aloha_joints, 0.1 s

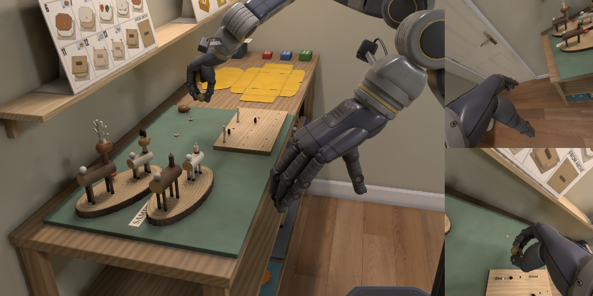R joints 32 101 -105 87 61 -78 97, 591 -202 163, 3 -2 -100, 81 -59 4, 17, tips 16 29 124, 24 61 125, 6 61 125, -10 42 56, -22 42 51. L joints 85 57 -47 123 60 -106 18, 374 380 234, 0 0 -100, -99 -17 0, 96, tips 15 12 123, 21 -106 124, 4 -106 125, -13 -107 122, -28 -104 102. Torso joints 561. Base. Camera 475 897 565, 5 -89 -45, -100 -4 -3
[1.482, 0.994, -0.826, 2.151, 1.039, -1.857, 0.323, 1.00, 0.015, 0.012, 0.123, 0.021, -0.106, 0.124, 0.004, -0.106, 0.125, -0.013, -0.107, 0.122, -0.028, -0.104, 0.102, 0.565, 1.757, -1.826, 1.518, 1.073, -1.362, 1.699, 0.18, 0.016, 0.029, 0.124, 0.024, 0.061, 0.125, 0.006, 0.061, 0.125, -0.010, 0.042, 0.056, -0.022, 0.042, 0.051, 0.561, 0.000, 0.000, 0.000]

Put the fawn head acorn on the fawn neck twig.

[1.482, 0.994, -0.825, 2.151, 1.040, -1.857, 0.322, 1.00, 0.015, 0.012, 0.123, 0.021, -0.106, 0.124, 0.004, -0.106, 0.125, -0.013, -0.107, 0.122, -0.028, -0.104, 0.102, 0.448, 1.745, -1.818, 1.492, 1.069, -1.382, 1.701, 0.02, 0.017, 0.041, 0.121, 0.023, 0.055, 0.124, 0.006, 0.056, 0.123, -0.010, 0.042, 0.056, -0.021, 0.041, 0.051, 0.561, 0.000, 0.000, 0.000]
